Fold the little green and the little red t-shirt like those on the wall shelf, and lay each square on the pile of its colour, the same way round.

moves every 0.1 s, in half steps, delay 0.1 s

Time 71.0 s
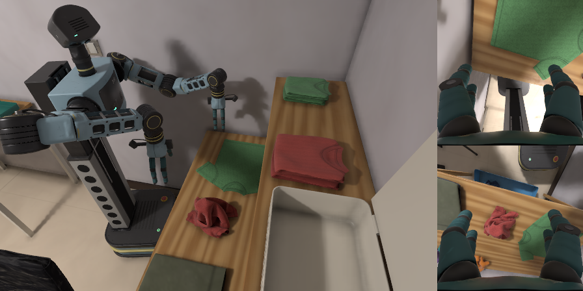C542 R442658402500600500498500600112t519434631i519566631m481566631r481434631e379582362 L493674495500600500502500400112t519566631i519434631m481434631r481566631e430646531

R497498501 L497498503
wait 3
B501499500
hold
B502499500
B503498500
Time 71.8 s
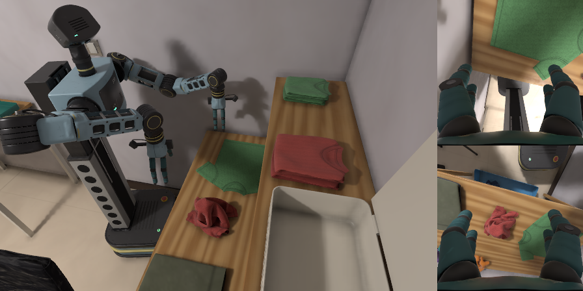C542 R442658402500600500498500600112t519434631i519566631m481566631r481434631e380582362 L493674495500600500502500400112t519566631i519434631m481434631r481566631e431646531

L499500502 B503497500
B504497500
B505496500
B505495500
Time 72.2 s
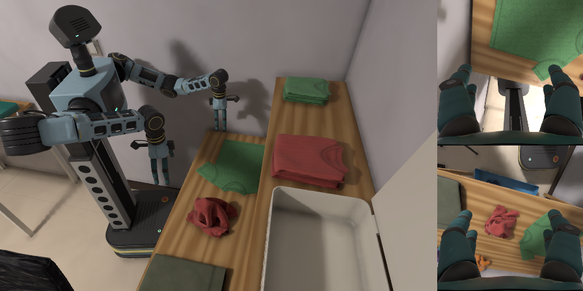C542 R444657401500600500498500600112t519434631i519566631m481566631r481434631e382582361 L495674493500600500502500400112t519566631i519434631m481434631r481566631e432646529

B506495500
B506495500
B507495500
B507494500
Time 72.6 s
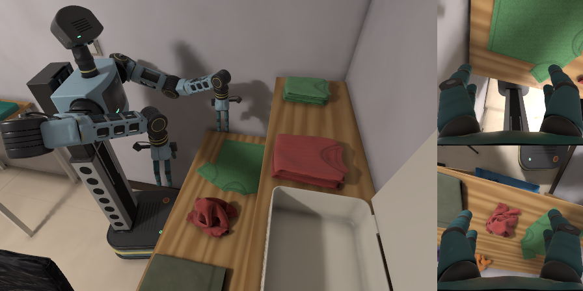C542 R447658398500600500498500600112t519434631i519566631m481566631r481434631e384582358 L498674491500600500502500400112t519566631i519434631m481434631r481566631e435646527

B508494500
B508493500
B508493500
B508493500
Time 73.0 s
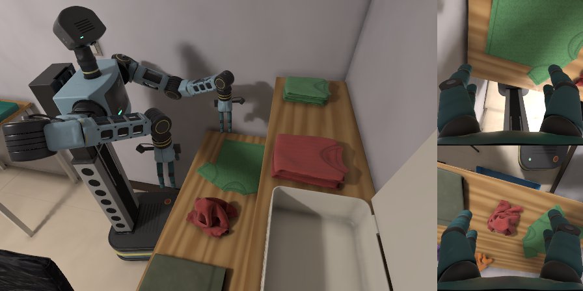C542 R450658396500600500498500600112t519434631i519566631m481566631r481434631e388582356 L501674488500600500502500400112t519566631i519434631m481434631r481566631e439646524

B509493500
B509493500
B508494500
B507494500
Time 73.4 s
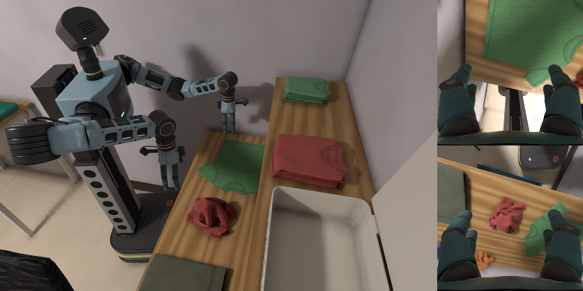C542 R454658393500600500498500600112t519434631i519566631m481566631r481434631e392582353 L505675485500600500502500400112t519566631i519434631m481434631r481566631e442646521

B507494500
B507494500
B507494500
B507495500
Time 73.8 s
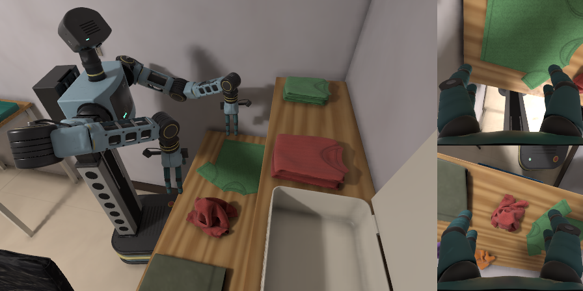C542 R457657390500600500498500600112t519434631i519566631m481566631r481434631e395582350 L508674483500600500502500400112t519566631i519434631m481434631r481566631e445646519

B506495500
L497498503 B505496500
B505496500
B504497500
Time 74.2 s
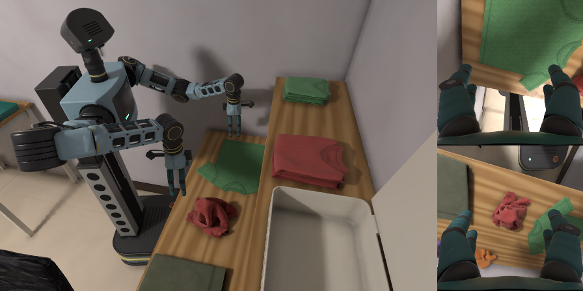C542 R460657388500600500498500600112t519434631i519566631m481566631r481434631e397582348 L510674481500600500502500400112t519566631i519434631m481434631r481566631e448646517

B503497500
hold
B501499500
hold
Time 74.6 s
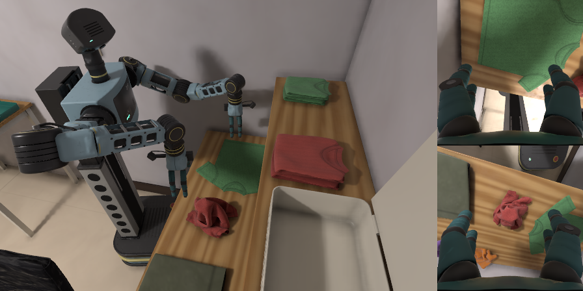C542 R461658387500600500498500600112t519434631i519566631m481566631r481434631e398582348 L511674480500600500502500400112t519566631i519434631m481434631r481566631e449646516

B501500500
hold
B501499500
B502498500
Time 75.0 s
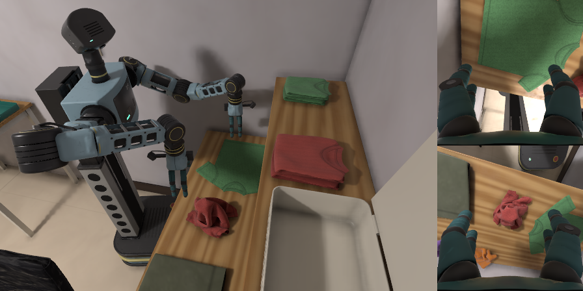C542 R461657388500600500498500600112t519434631i519566631m481566631r481434631e398582347 L512674480500600500502500400112t519566631i519434631m481434631r481566631e449646516

B503497500
B503497500
B503497500
B503498500
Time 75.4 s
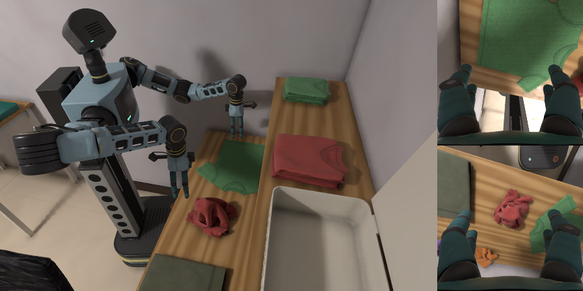C542 R462658386500600500498500600112t519434631i519566631m481566631r481434631e400582346 L513674479500600500502500400112t519566631i519434631m481434631r481566631e450646515

B504497500
B504497500
B504497500
B504497500
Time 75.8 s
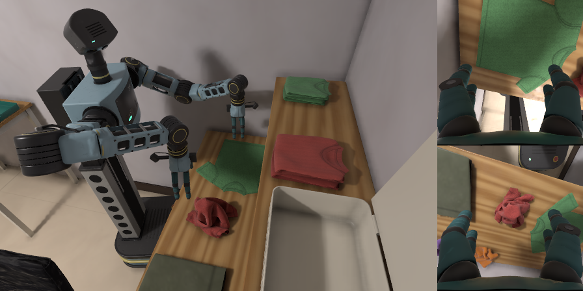C542 R464658385500600500498500600112t519434631i519566631m481566631r481434631e401582345 L515674478500600500502500400112t519566631i519434631m481434631r481566631e452646513

B504497500
B504497500
B503497500
B503497500
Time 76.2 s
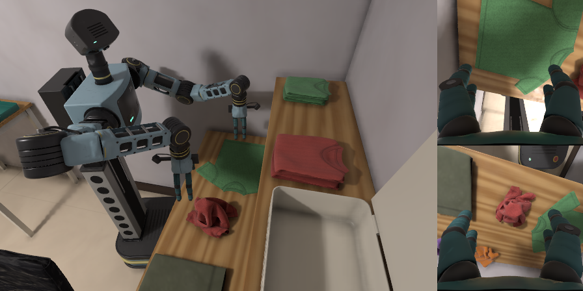C542 R466658384500600500498500600112t519434631i519566631m481566631r481434631e403582344 L516674476500600500502500400112t519566631i519434631m481434631r481566631e454646512

B499501500
hold
hold
hold
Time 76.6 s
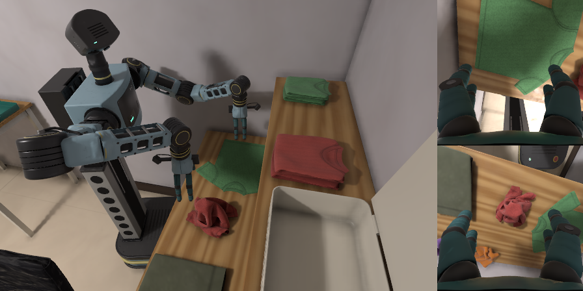C542 R465657384500600500498500600112t519434631i519566631m481566631r481434631e403582344 L516674477500600500502500400112t519566631i519434631m481434631r481566631e453646513

hold
hold
hold
hold
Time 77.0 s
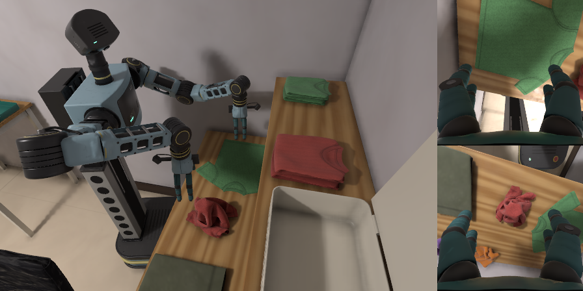C542 R465658384500600500498500600112t519434631i519566631m481566631r481434631e403582344 L516674476500600500502500400112t519566631i519434631m481434631r481566631e453646512

hold
hold
hold
hold
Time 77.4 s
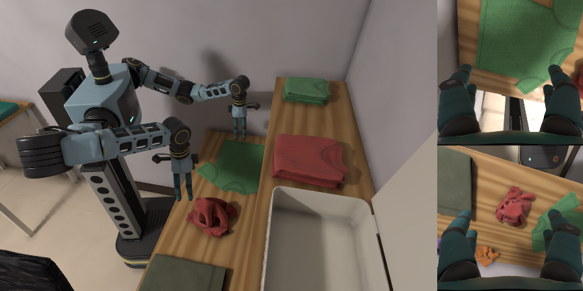C542 R465658384500600500498500600112t519434631i519566631m481566631r481434631e403582344 L516674477500600500502500400112t519566631i519434631m481434631r481566631e453646512

hold
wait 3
B498501500
B497503500
B496504500
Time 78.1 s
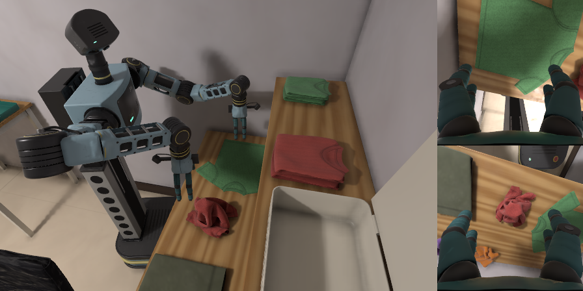C542 R465658384500600500498500600112t519434631i519566631m481566631r481434631e402582345 L516674477500600500502500400112t519566631i519434631m481434631r481566631e453646513

B497503500
R497496503 L497496503 B501499500
R500486500e504486502 L500486500e501484498
R502472496e504470502 L502470496e501468498
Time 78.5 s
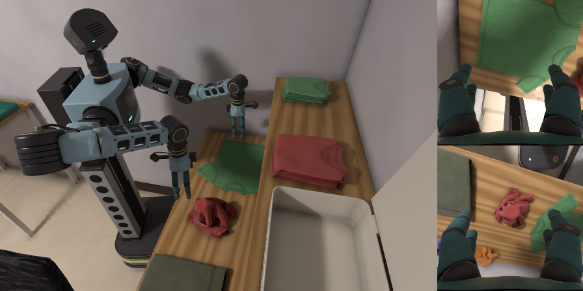C542 R464657385500600500498500600112t519434631i519566631m481566631r481434631e402582345 L515674478500600500502500400112t519566631i519434631m481434631r481566631e453645513

R498454499e502454501 L498454499e501454498
R493444506e503448499 L493446506e500448500
R493452506e504452500 L493454506e500450500
R497470503 L497470503
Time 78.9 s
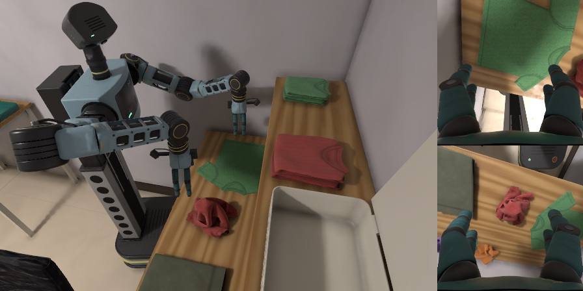C542 R464650385500600500498500600112t519434631i519566631m481566631r481434631e402574345 L515667477500600500502500400112t519566631i519434631m481434631r481566631e453638513

R500488500 L500488500
hold
hold
hold
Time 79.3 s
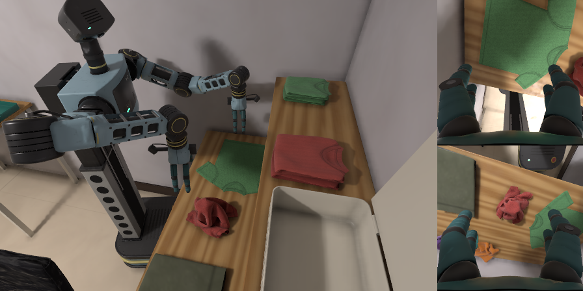C542 R465648385500600500498500600112t519434631i519566631m481566631r481434631e402572345 L515665477500600500502500400112t519566631i519434631m481434631r481566631e453636513

hold
hold
hold
R500502496
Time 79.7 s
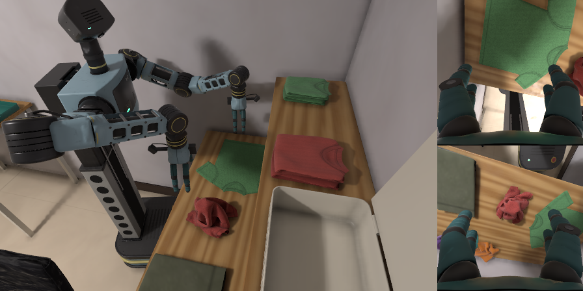C542 R464647385500600500498500600112t519434631i519566631m481566631r481434631e402572345 L515664477500600500502500400112t519566631i519434631m481434631r481566631e453636513

R501506487504502500500
R503514477508502497500e489542476
R505524469512502497500e483566464
R504540465516500498500e483588458
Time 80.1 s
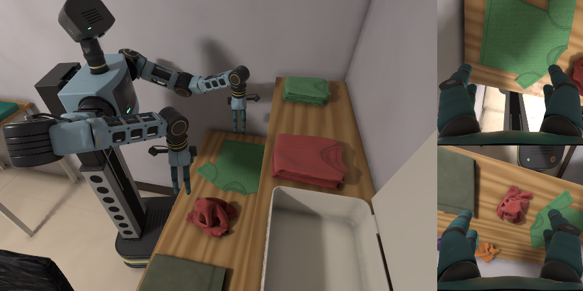C542 R465649382501600503499497600112t519434631i519566631m481566631r481434631e400578341 L515664477500600500502500400112t519566631i519434631m481434631r481566631e453636513

R505556469520498500500e487606459
R505576485521494502500e496626463
R506594507523486503500e510652472
R507610538524476506500e530666487
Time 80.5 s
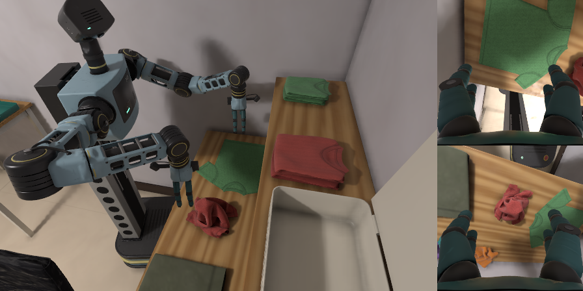C542 R467659377500599515497485599112t519434631i519566631m481566631r481434631e398598335 L515664477500600500502500400112t519566631i519434631m481434631r481566631e453636513

R512618573522464505500e549676508
R518618610520452504500e573672532
R522608645515442500500e594658556
R525594674511432496500e612638579
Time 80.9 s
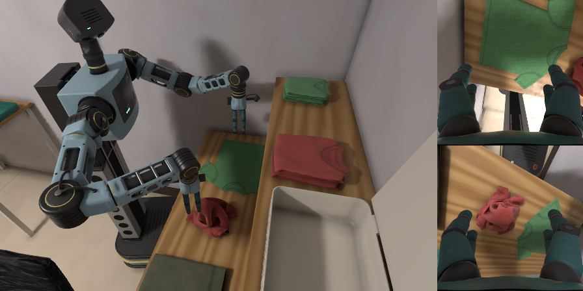C542 R469679389492596528478471593112t519434631i519566631m481566631r481434631e409626338 L515664477500600500502500400112t519566631i519434631m481434631r481566631e453636513

R521574692504422491500e623612599
R514554698496418485500e627584614
R509534691489416480500e624556621
R503520678484418476500e614532624
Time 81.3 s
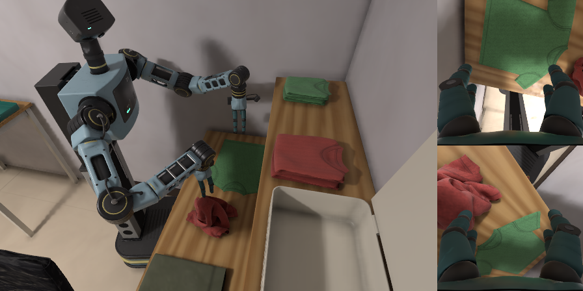C542 R473691420484596524439471574112t519434631i519566631m481566631r481434631e429642356 L515664477500600500502500400112t519566631i519434631m481434631r481566631e453636513

R500508657481422472500e601512620
R497498634481430472500e583498610
R495494607481442474500e565490596
R495492581484454478500e549486578
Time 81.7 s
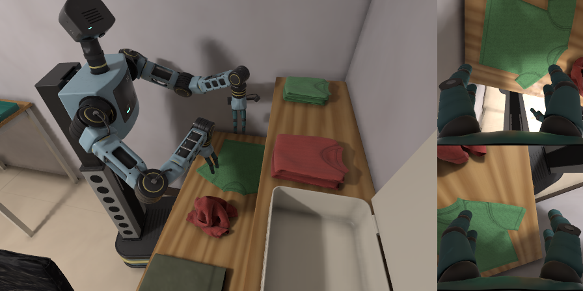C542 R473693445491599508410488542112t519434631i519566631m481566631r481434631e444643375 L515664477500600500502500400112t519566631i519434631m481434631r481566631e453636513

R496492555488468482500
R496494533494480489500
hold
hold
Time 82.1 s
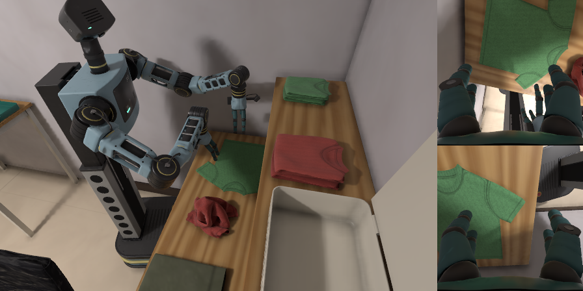C542 R473692454499600500403499525112t519434631i519566631m481566631r481434631e448642382 L515664477500600500502500400112t519566631i519434631m481434631r481566631e453636513

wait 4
R497498501
hold
hold
hold
L497502503500506500500
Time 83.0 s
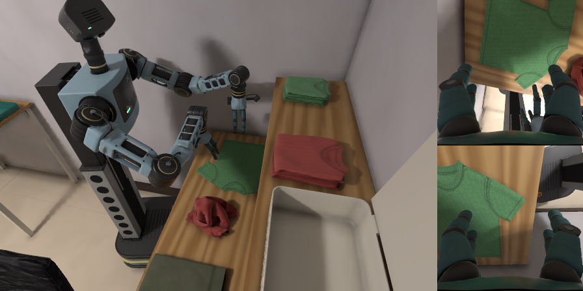C542 R473692455500600500403499525112t519434631i519566631m481566631r481434631e448642382 L515664477500600500502500400112t519566631i519434631m481434631r481566631e453636513

L496510505498518499500e496508498
L493522506498534499500e490520498
L492534508496550498500e486530498
L490544513496564498500e480538500
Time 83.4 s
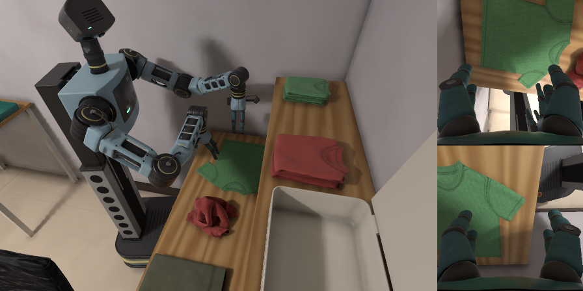C542 R473692455499600500403499525112t519434631i519566631m481566631r481434631e448642382 L515667478500600499485499401112t519566631i519434631m481434631r481566631e451639513

L488554519494578498500e473546501
L483562525495590496500e467554501
L479570532498598495500e460558502
L476574540498602495500e455560502
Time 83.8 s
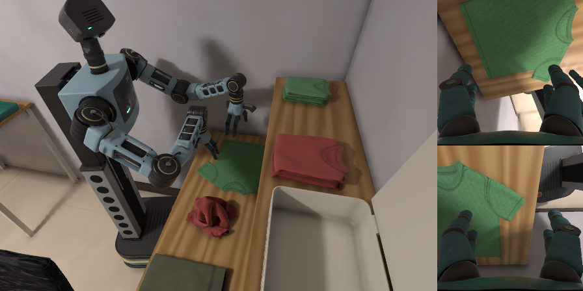C542 R473692455499600500403499525112t519434631i519566631m481566631r481434631e448642382 L513678482501600496440497420112t519566631i519434631m481434631r481566631e446648514

L473578547500604496500e452560501
L468578554502604496500e449558502
L465576557504600495500e447552501
L464570558506592496500e447546501
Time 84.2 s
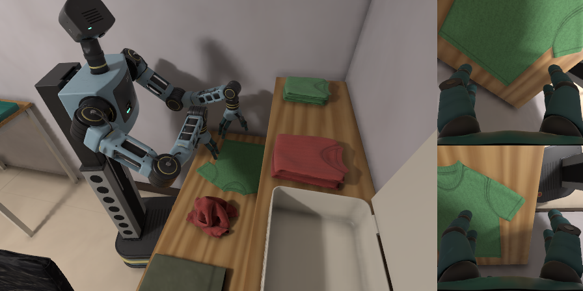C542 R473692455499600500403499525112t519434631i519566631m481566631r481434631e448642382 L508691490501600495405500468112t519566631i519434631m481434631r481566631e437658514

L463564556507582499500e452540501
L464556552506572501500e458534501
L467546545506560501500e465526500
L474534535506546501500e474518500
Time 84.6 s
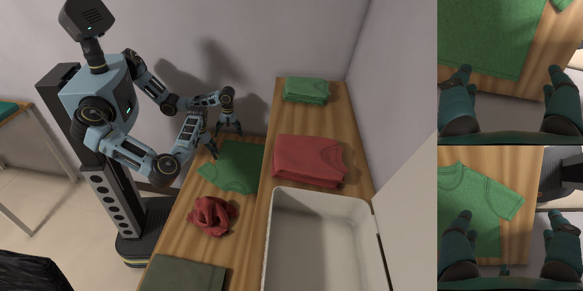C542 R473692455499600500403499525112t519434631i519566631m481566631r481434631e448642382 L502701499501600498401501512112t519566631i519434631m481434631r481566631e429665515

L481522524504530500500e483510499
hold
L495504507502506501500
L497500501
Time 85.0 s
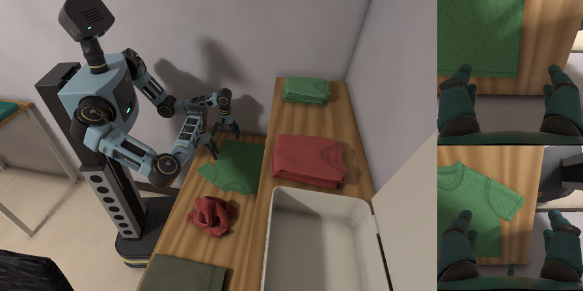C542 R473692455499600500403499525112t519434631i519566631m481566631r481434631e448642382 L500704502500600500403501525112t519566631i519434631m481434631r481566631e426666515

hold
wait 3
L496498500
hold
hold
